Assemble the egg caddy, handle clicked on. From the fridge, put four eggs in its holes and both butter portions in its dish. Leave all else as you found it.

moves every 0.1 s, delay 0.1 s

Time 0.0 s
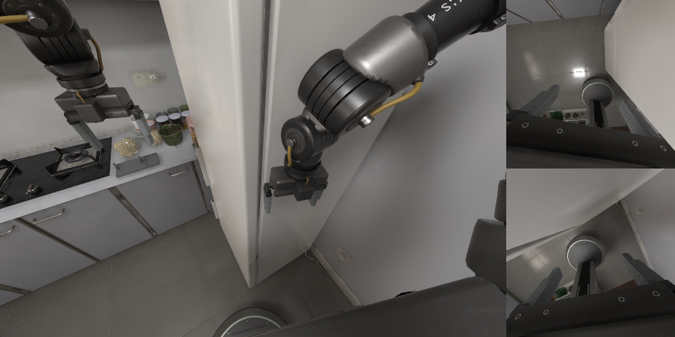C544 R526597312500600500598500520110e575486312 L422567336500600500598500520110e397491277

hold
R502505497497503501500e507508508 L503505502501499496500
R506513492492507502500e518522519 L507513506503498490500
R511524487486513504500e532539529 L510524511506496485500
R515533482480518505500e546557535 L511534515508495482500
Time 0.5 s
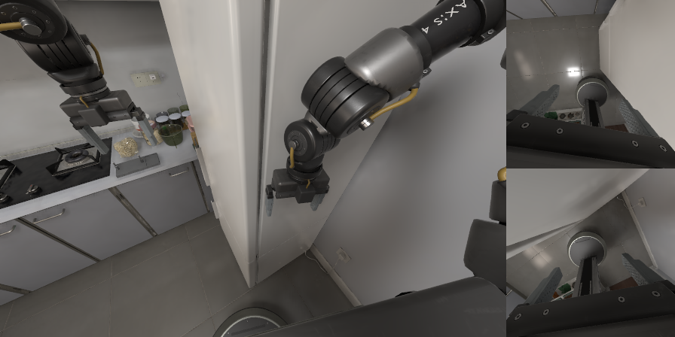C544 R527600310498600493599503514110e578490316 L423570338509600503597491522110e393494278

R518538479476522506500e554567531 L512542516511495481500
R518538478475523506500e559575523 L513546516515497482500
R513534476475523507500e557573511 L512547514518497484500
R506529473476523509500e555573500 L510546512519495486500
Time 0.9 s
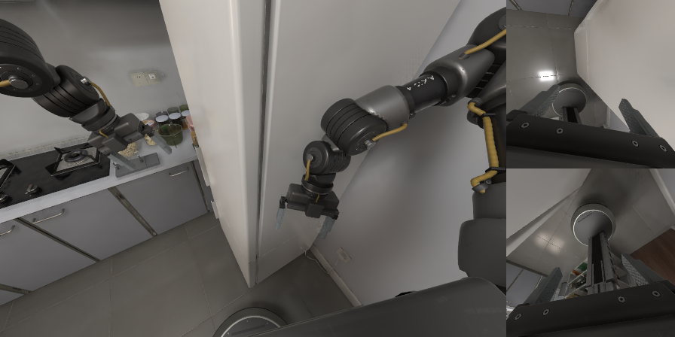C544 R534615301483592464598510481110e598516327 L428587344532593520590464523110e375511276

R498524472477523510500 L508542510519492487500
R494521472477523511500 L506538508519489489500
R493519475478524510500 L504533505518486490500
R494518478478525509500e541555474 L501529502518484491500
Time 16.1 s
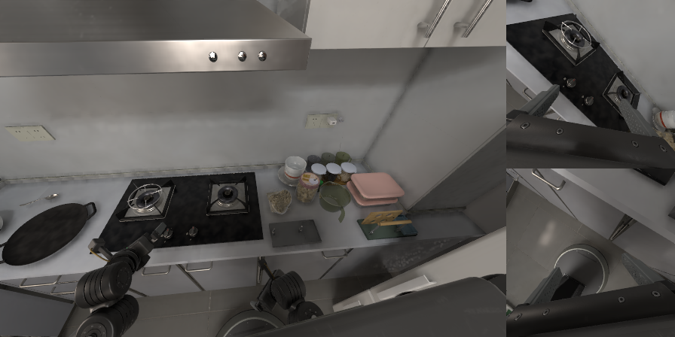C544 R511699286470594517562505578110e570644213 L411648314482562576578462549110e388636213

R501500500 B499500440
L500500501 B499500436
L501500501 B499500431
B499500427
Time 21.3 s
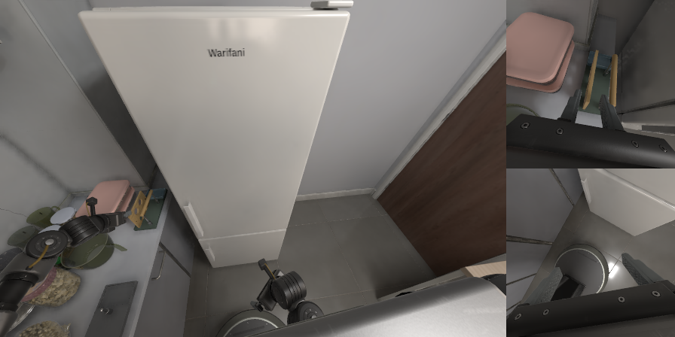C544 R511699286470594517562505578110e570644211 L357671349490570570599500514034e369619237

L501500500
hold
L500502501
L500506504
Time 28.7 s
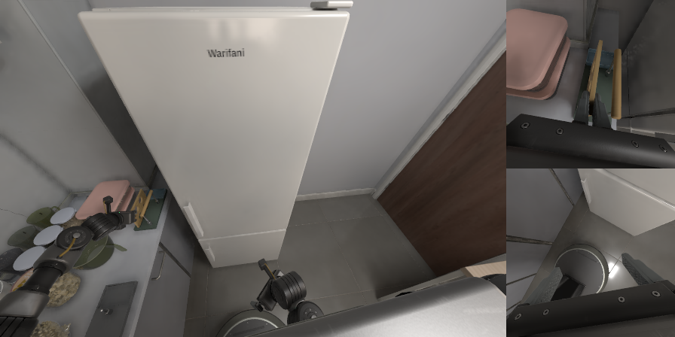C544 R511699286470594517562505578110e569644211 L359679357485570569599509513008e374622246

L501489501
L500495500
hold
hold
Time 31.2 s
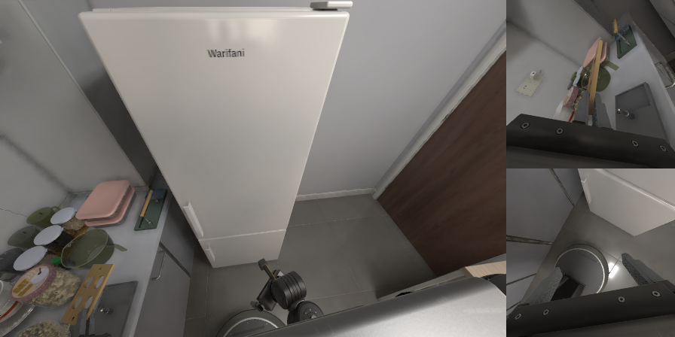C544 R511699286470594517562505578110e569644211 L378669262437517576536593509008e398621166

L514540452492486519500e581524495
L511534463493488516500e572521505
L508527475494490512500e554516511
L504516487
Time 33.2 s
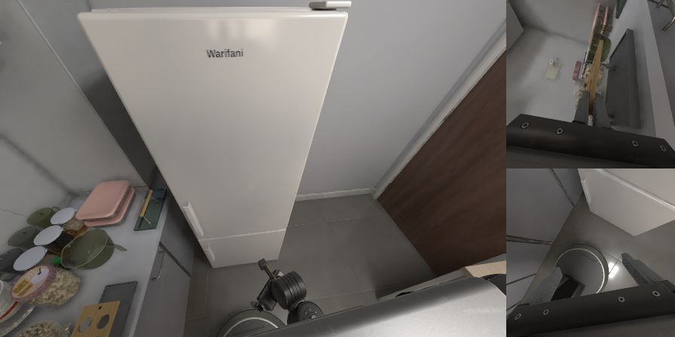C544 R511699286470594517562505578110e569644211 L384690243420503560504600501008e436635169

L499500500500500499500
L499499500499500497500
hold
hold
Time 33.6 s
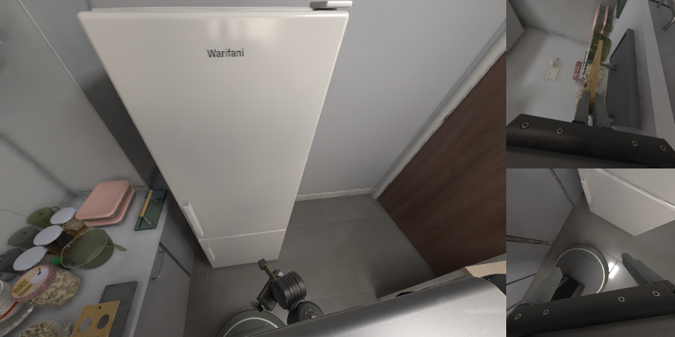C544 R511699286470594517562505578110e569644211 L384689243420503560505600501008e437635169

hold
hold
L501502500500500497500
L501504498500500495500
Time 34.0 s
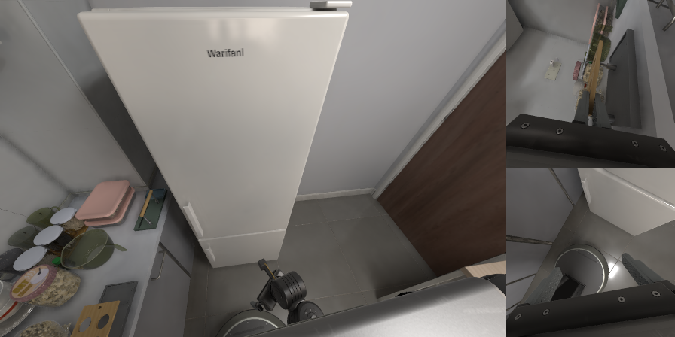C544 R511699286470594517562505578110e569644211 L384689243420503560505600501008e437635169

L502505498501500494500
L502508497
L502510497500500496500
L499500500500500500500
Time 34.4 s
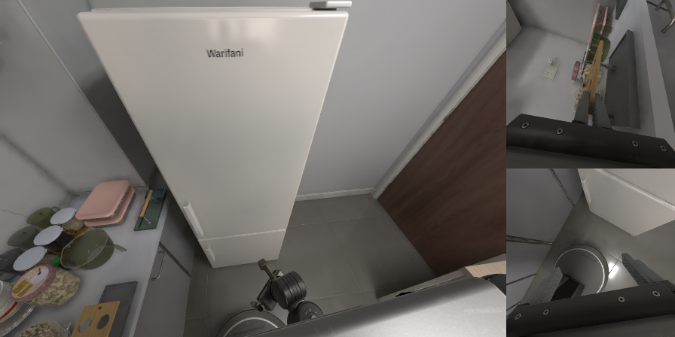C544 R511699286470594517562506578110e569644211 L384689243421504561507600502008e436634168

hold
hold
hold
hold
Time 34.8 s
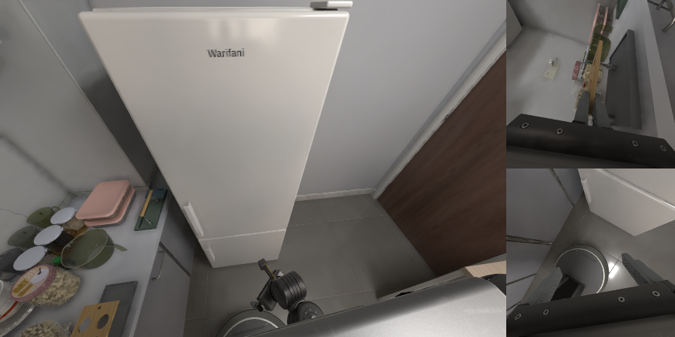C544 R511699286470594517562505578110e569644211 L384689243421504561507600502008e436634168

hold
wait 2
L500502500
hold
L500503500
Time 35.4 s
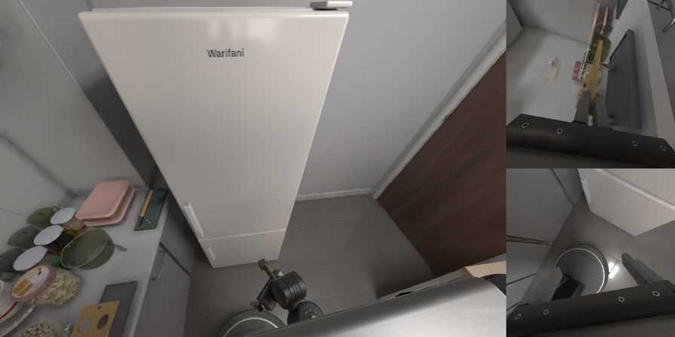C544 R511699286470594517562505578110e569644211 L384689243421504561506600502008e436634168

hold
L501502500
L500502499
L499503500
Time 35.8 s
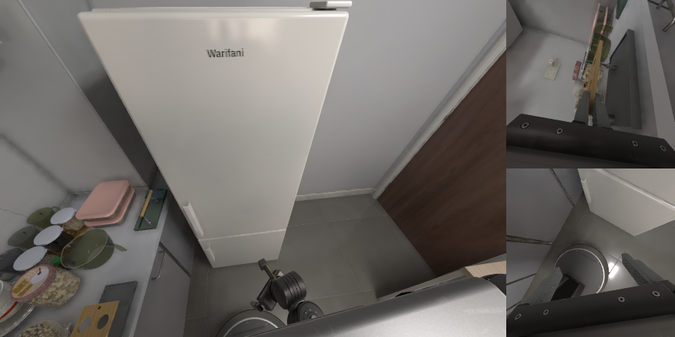C544 R511699286470594517562505578110e569644211 L384689243421504561506600502008e436634168

hold
L500502501
L500502500
L500503500
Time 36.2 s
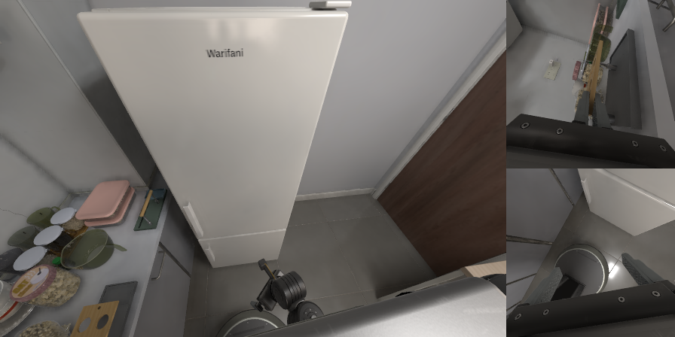C544 R511699286470594517562505578110e569644211 L384689243420504560506600502008e436634168

hold
hold
L500502500
hold
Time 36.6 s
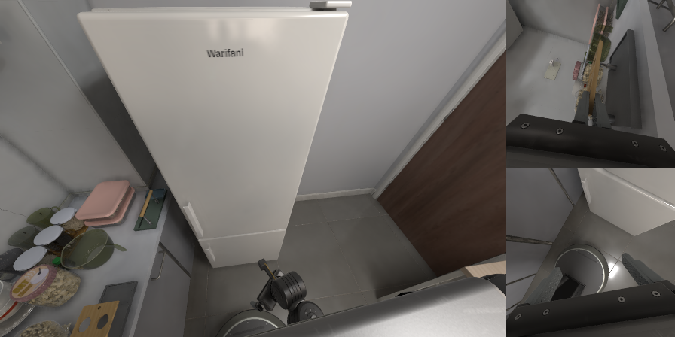C544 R511699286470594517562505578110e569644211 L384689243421503561506600502008e436634168

L501503501
hold
L502502500
L501502500
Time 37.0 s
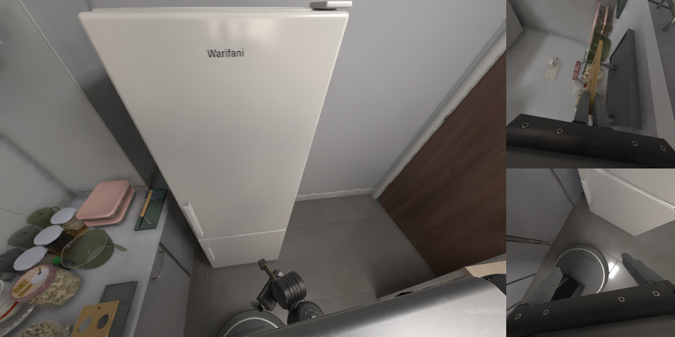C544 R511699286470594517562505578110e569644211 L384689243420503560505600502008e437635168

L501503500500499498500
L500503500
hold
hold
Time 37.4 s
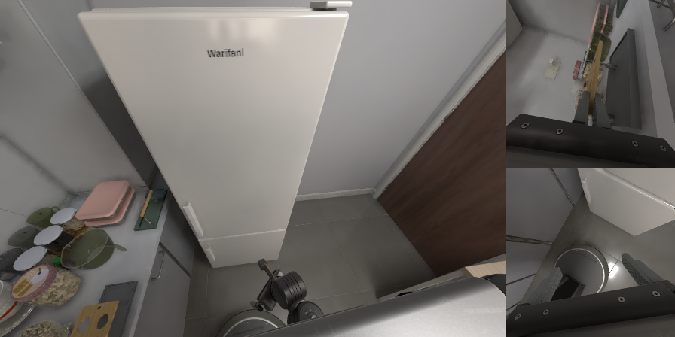C544 R511699286470594517562505578110e569644211 L384689243420504560506600502008e437635168

L501502499
L501502498
L500503497
hold
hold
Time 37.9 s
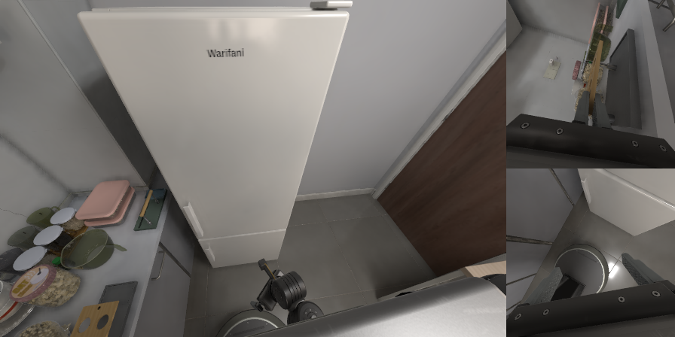C544 R511699286470594517562505578110e569644211 L384689242420504560506600502008e437634168

L499502498501500498500
L498502499
hold
L498503501
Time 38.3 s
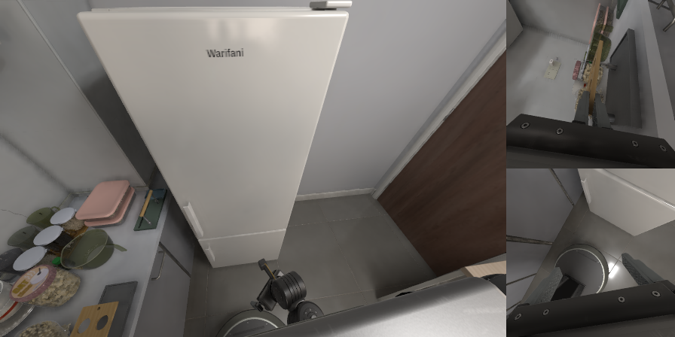C544 R511699286470594517562505578110e569644211 L384689242421503561506600502008e436634168

L499503502
L499503503
L499502504
L500502505
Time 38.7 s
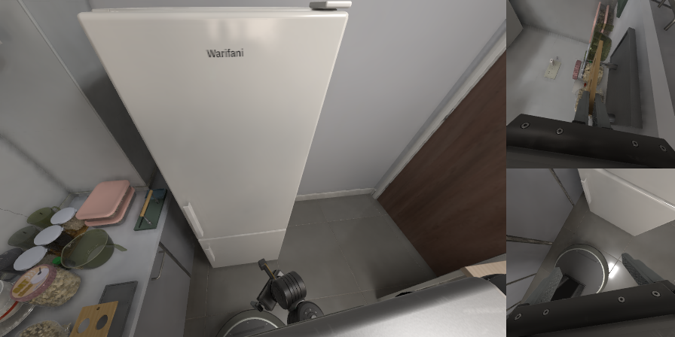C544 R511699286470594517562505578110e569644211 L383689242420503560506600502008e436635169

L501503505
L503503503
hold
L504502502
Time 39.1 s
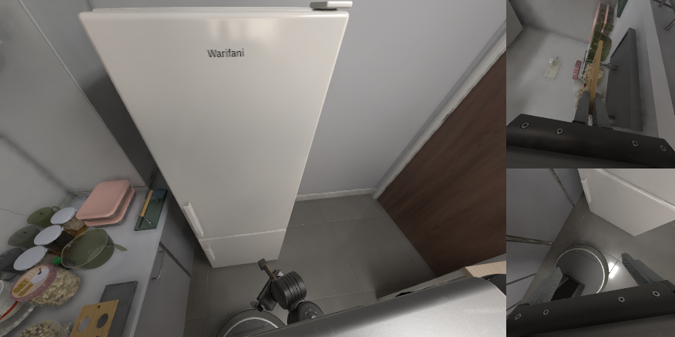C544 R511699286470594517562505578110e569644211 L383689243420503560505600502008e437635169

L505502500
L505503499
L503503498
L502503497
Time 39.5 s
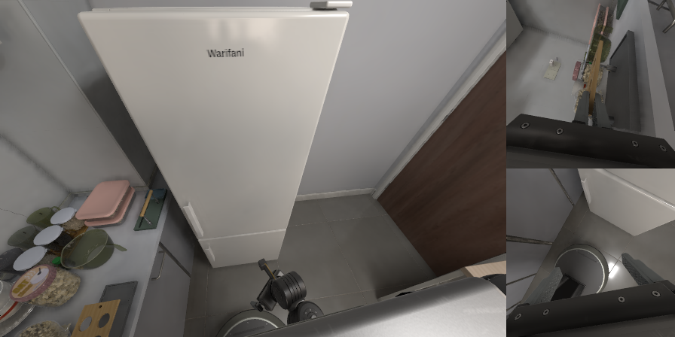C544 R511699286470594517562505578110e569644211 L385689243420503560506600502008e437635169

L502502496
L501503495
L500503495
L499503496
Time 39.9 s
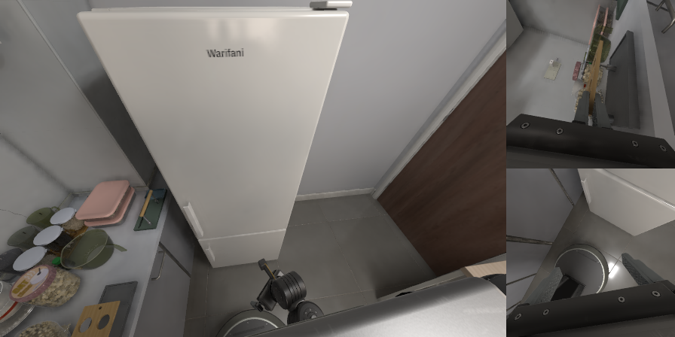C544 R511699286470594517562505578110e569644211 L385689242421503561506600502008e437634168

L498503497
L499501500
hold
L500501501
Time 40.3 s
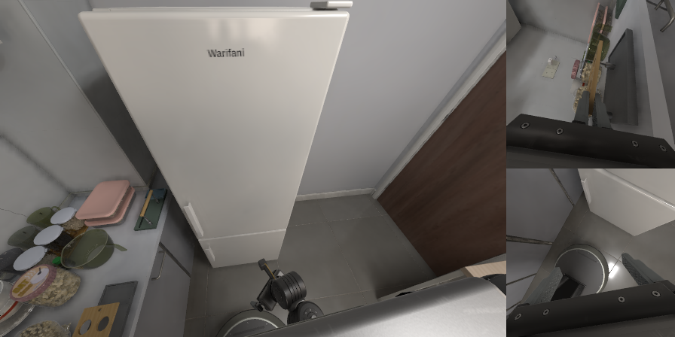C544 R511699286470594517562505578110e569644211 L385690242421505561508600502008e437634168

L500502501500500500500
L500502501500500499500
L500502500
L500503500500500499500
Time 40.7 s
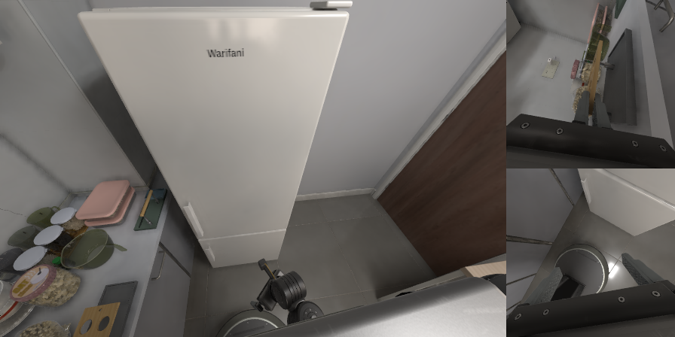C544 R511699286470594517562505578110e569644211 L385691242420505560508600502008e437634168

L500503500
L500503500501500499500
hold
L500502500
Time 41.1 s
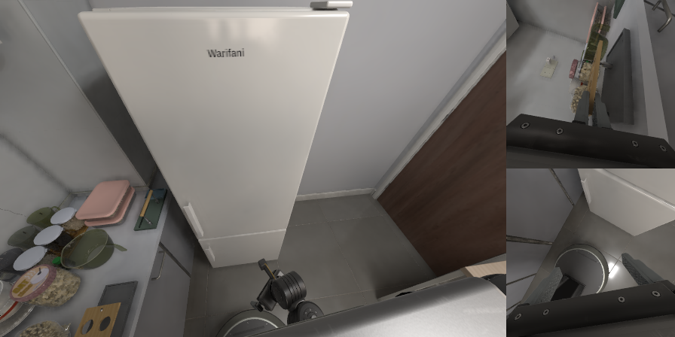C544 R511699286470594517562505578110e569644211 L385692242421506561509600503008e438635168

L500502501500500499500
L500503501
L500503501501500499500
L500503500501500499500
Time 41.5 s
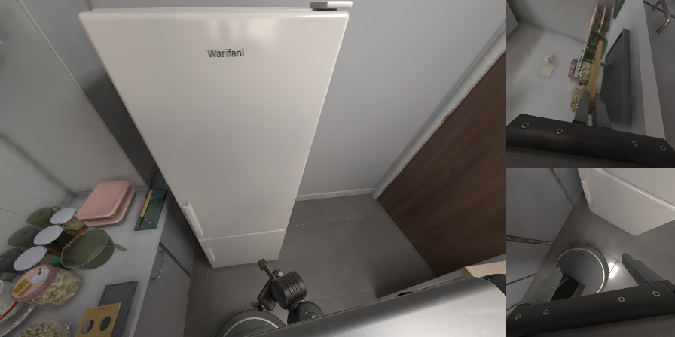C544 R511699286470594517562505578110e569644211 L385693242421507561511599503008e438635169

L500502500
L500503500500500499500
hold
L500502500
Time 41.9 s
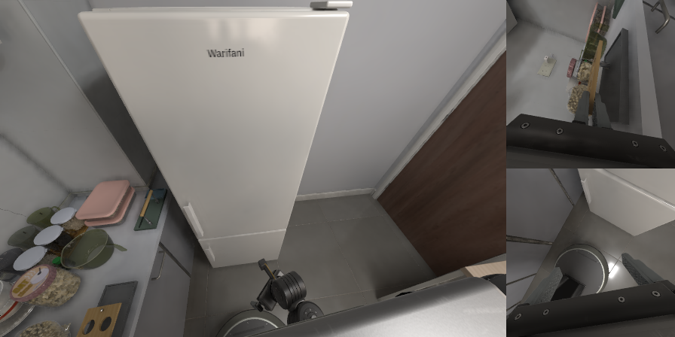C544 R511699286470594517562505578110e569644211 L385694242421507561512599504008e438635169

L500502500501500499500
L500503500
L500503500
L500503500500500499500
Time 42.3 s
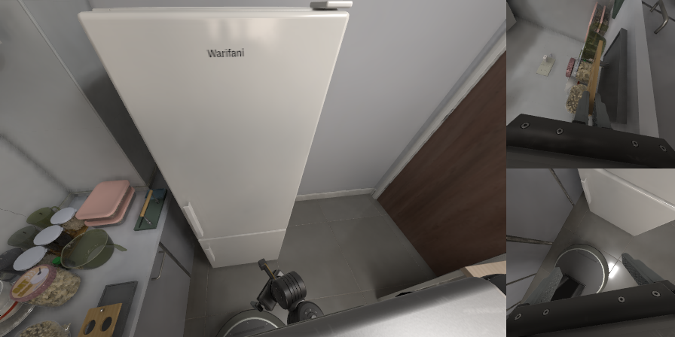C544 R511699286470594517562505578110e569644211 L385695241421507561513599505008e438635170

L500502501
L500502501500500499500
L500503500501500499500
L500504500
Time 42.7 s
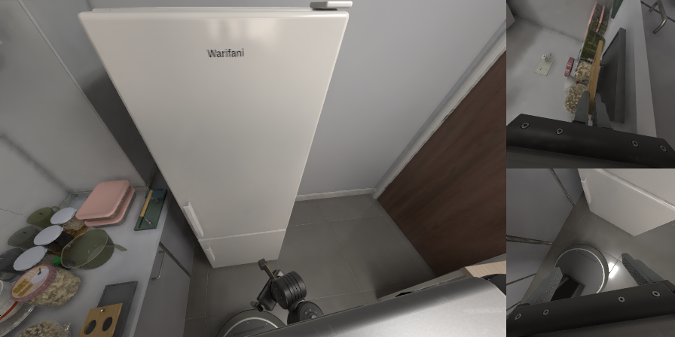C544 R511699286470594517562505578110e569644211 L385695242421508561513599505008e438636170

hold
L500504500
L500503500500500499500
hold
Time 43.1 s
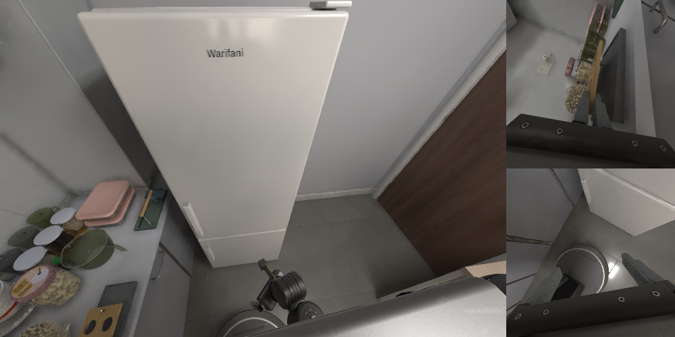C544 R511699286470594517562505578110e569644211 L384696241421506561512599505008e439636171

L500502500500500500500
L500502500500500500500
L500502500500500501500
L500502500
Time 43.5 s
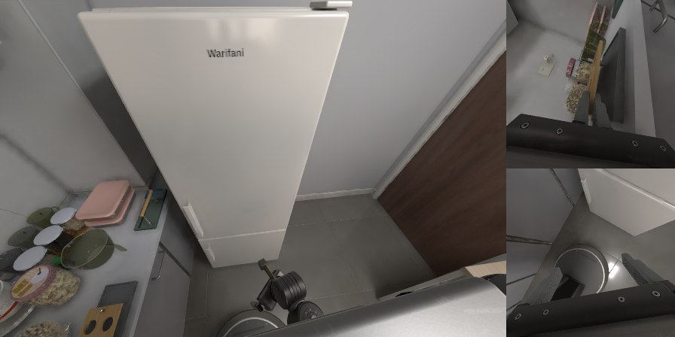C544 R511699286470594517562505578110e569644211 L385696241421505561510599505008e439637172

L500503500500500500500
L500503500500500500500
hold
L499503500500499500500
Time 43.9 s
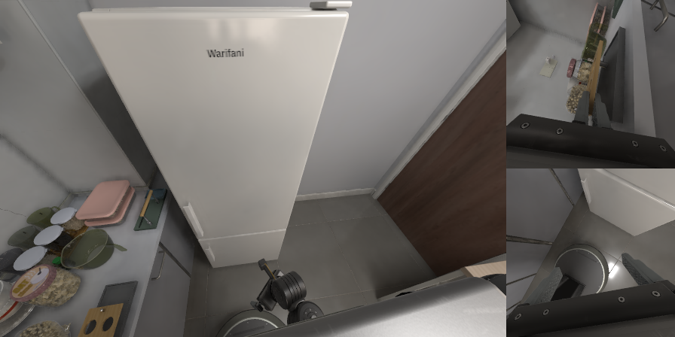C544 R511699286470594517562505578110e569644211 L385696242421503561508600505008e440638173

hold
L499503500500500500500
L500502500500500500500
hold
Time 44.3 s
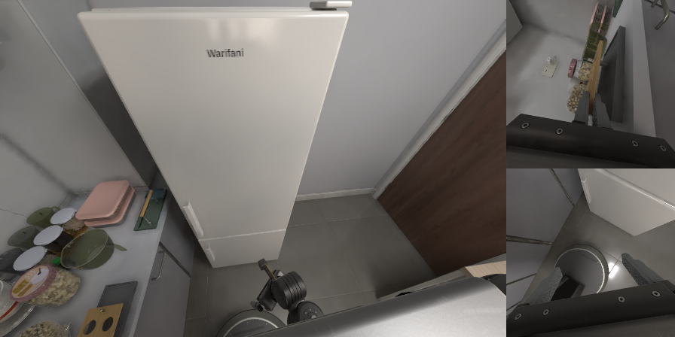C544 R511699286470594517562505578110e569644211 L384696241420502560506600504008e441638174

L500503500501500500500
hold
L500503500500500500500
hold
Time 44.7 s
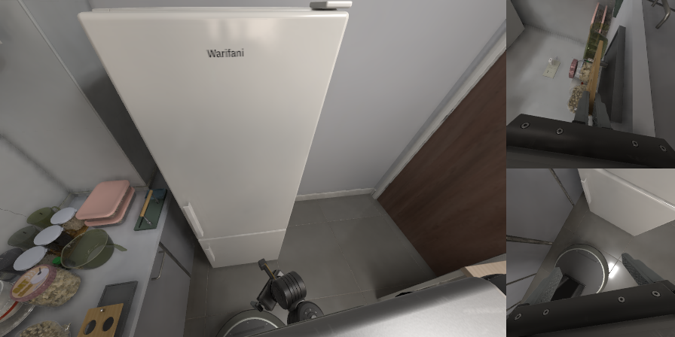C544 R511699286470594517562505578110e569644211 L385697242420500560504600505008e441639176

L500503500500500500500
hold
L499502500500500499500
L499502500499499499500
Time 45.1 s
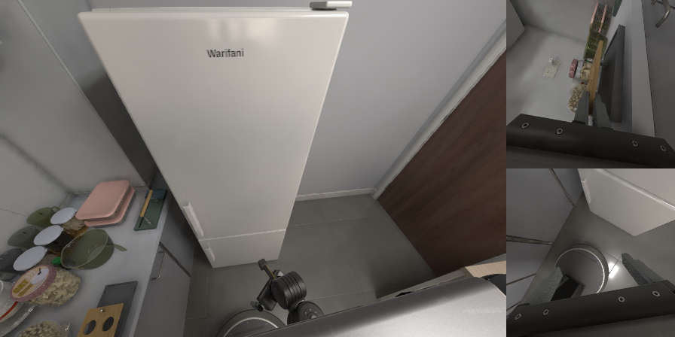C544 R511699286470594517562505578110e569644211 L385697242420500560503600503008e442639176

L499500500500500500500
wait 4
L499501500500500500526
hold
hold
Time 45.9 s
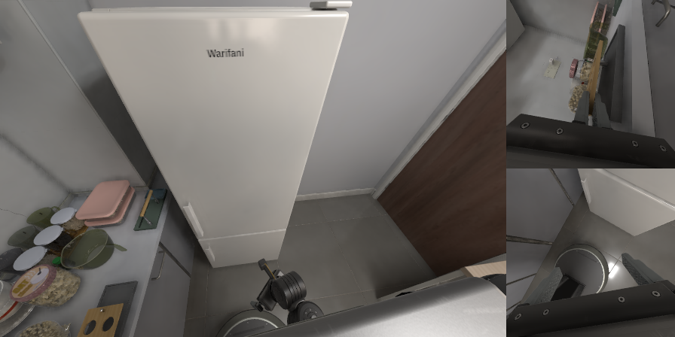C544 R511699286470594517562505578110e569644211 L385697242420500560502600503008e442639176

hold
hold
hold
L502501499
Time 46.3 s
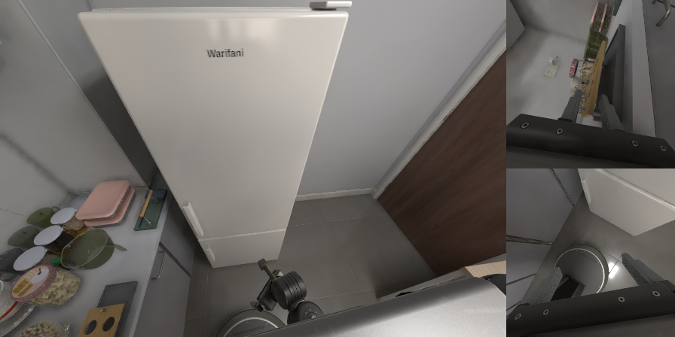C544 R511699286470594517562505578110e569644211 L384697242420500559503600504033e442639176

L510501494e512497496
L520500491501501498500e518493490
L527496500502505490500e508486477
L528491517503509482500e488480469
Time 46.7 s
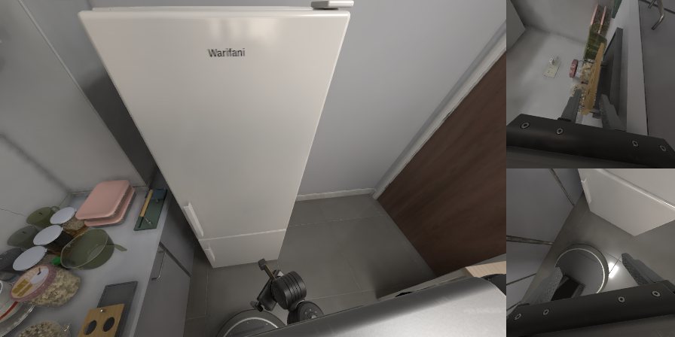C544 R512699286470594517562505578110e570644211 L390696239420501560505600504034e446638174

L521487537503512475500
L513486552503513472500
L507484562503514470500
L504482566502513470500
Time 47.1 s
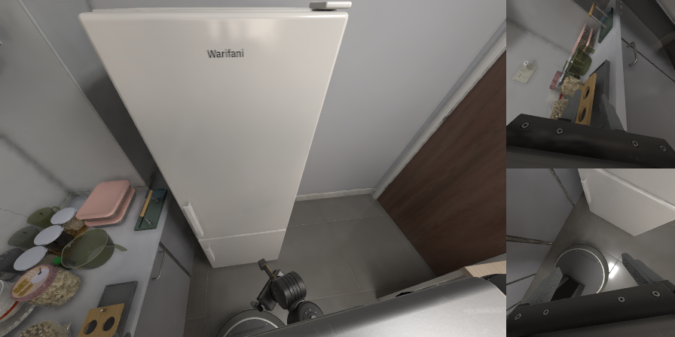C544 R511699286470594517562505578110e569644212 L397692256435523572539592506034e436631164

L501480567501511472500
L497481567500509473500
L492482567499507475500
L488483566498506476500
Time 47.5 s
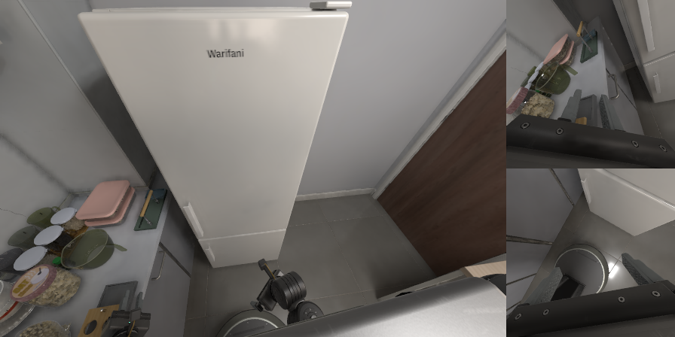C544 R511699286470594517562505578110e569644211 L396684282458543580572570500034e416631168

L486483565498504478500e439500549
L484484564498503479500e440496555
L482485565497501480500
L480486564496499481500
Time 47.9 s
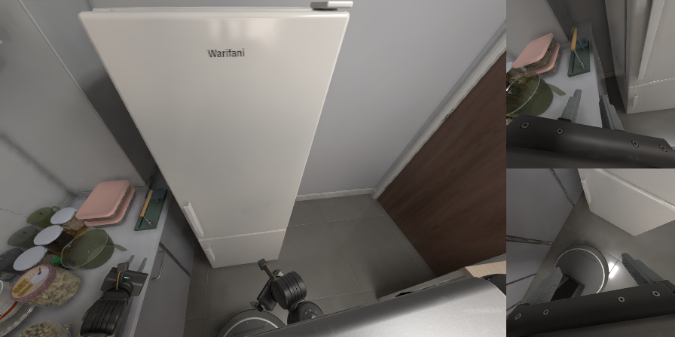C544 R511699286470594517562505578110e569644211 L391678308477554581589546495034e394632187

L478487564496497483500
L477488563496496484500
L477489563495495484500
L477490563495493484500
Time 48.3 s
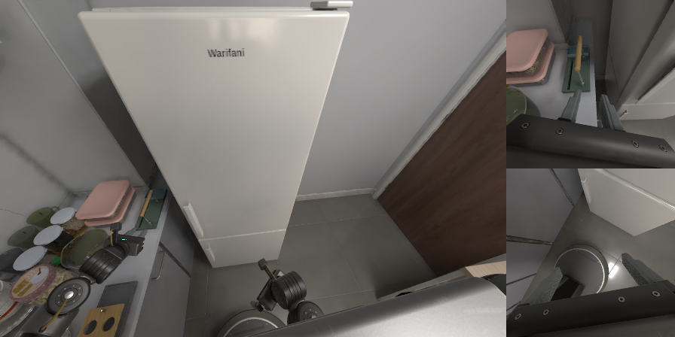C544 R511699286470594517562505578110e569644211 L381673334486562577597524498034e380630212

L476492563495492485500
L477493559496491487500
L481494548497492490500
L487496534497494493500
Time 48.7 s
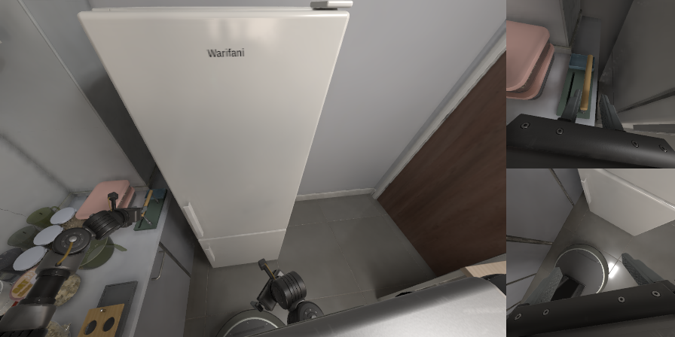C544 R511699286470594517562505578110e569644211 L372670358491569572600504509034e380628241

L493498517
hold
hold
L501500499500499500500
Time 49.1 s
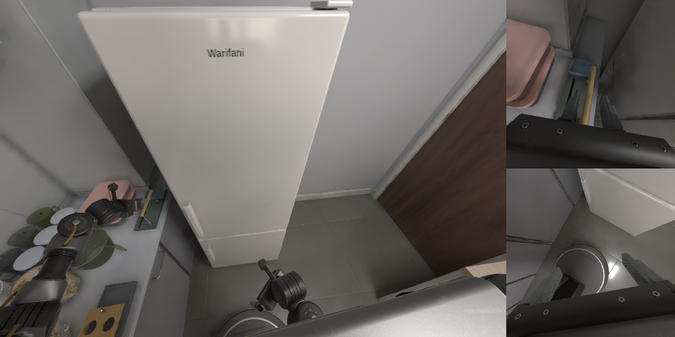C544 R511699286470594517562505578110e569644211 L369670365492571570599499513034e381625252

L500500500
hold
L500503502
L499508505
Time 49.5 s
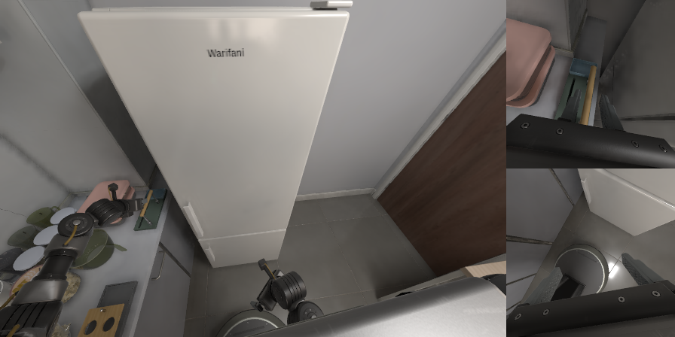C544 R511699286470594517562505578110e569644211 L369670365491571570599499513034e381626252

L499516509
L498522514
L498524515
L499521514
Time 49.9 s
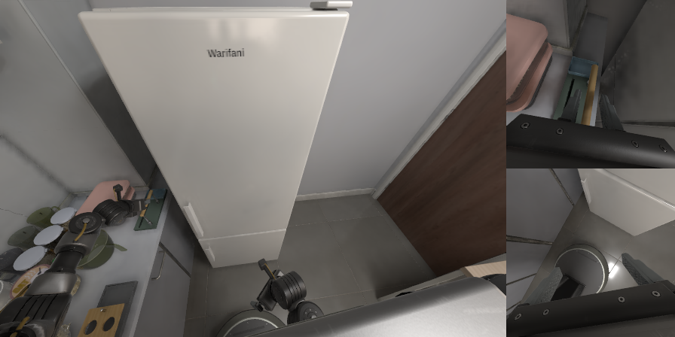C544 R511699286470594517562505578110e569644211 L368677369491571570599499513034e384626256

L499516511
L500511507
L499505504
hold
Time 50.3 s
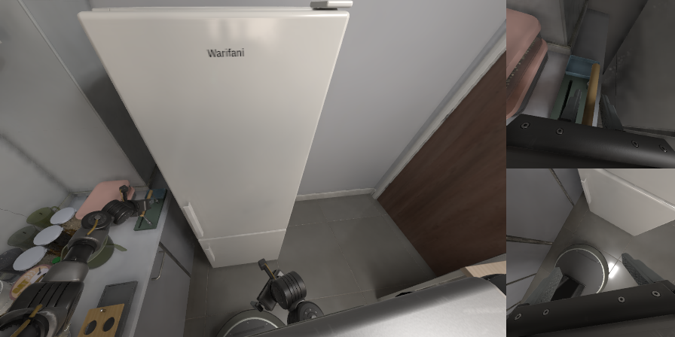C544 R511699286470594517562505578110e569644211 L368683373491571570599499513034e387625262

L500500500
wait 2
L500500500500500501466
hold
L500500500500500500500
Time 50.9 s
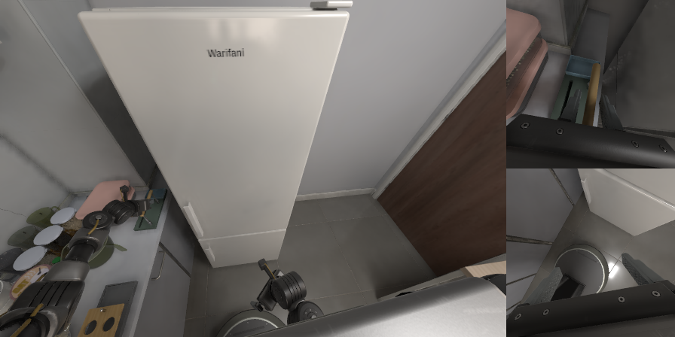C544 R511699286470594517562505578110e569644211 L368683373491571570599500513033e387625263

hold
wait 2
L501498500
L501493500
L500485499
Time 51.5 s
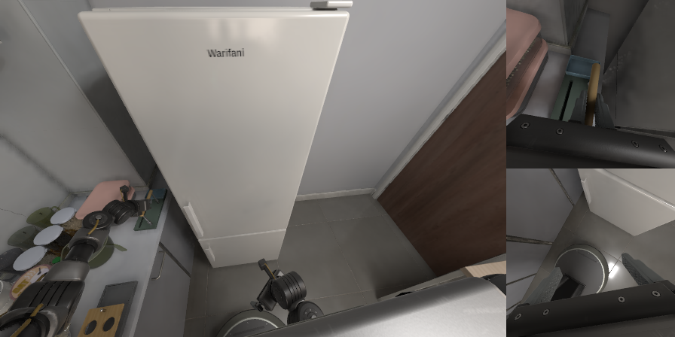C544 R511699286470594517562505578110e569644211 L368683373491571570599500513015e387625263

L499476495
L500470488
L500469472499500498500
L500471456499499496500
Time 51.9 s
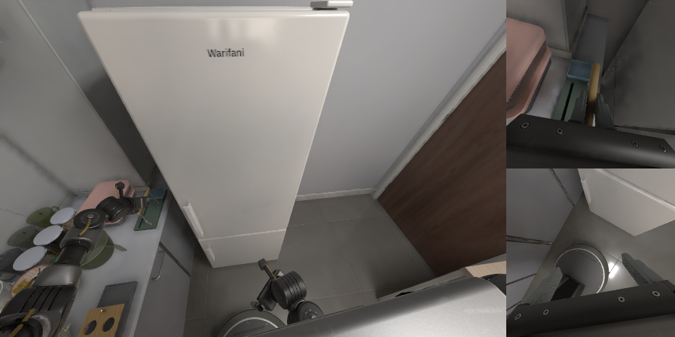C544 R511699286470594517562505578110e569644211 L368675371490571570599500514015e384625259

L499473444498499495500
L500475439498500495500
L499476437498500495500
L500478437499501495500e477489447
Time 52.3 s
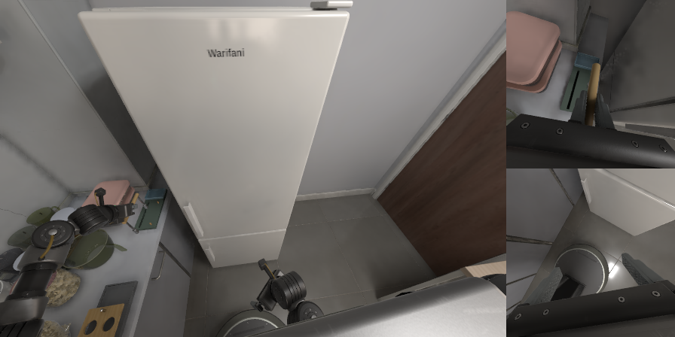C544 R511699286470594517562505578110e569644211 L368663351493573568599495515015e377626241

L500480436499501496500
L500481435499501497500
L500483434499501497500
L500485435500502497500
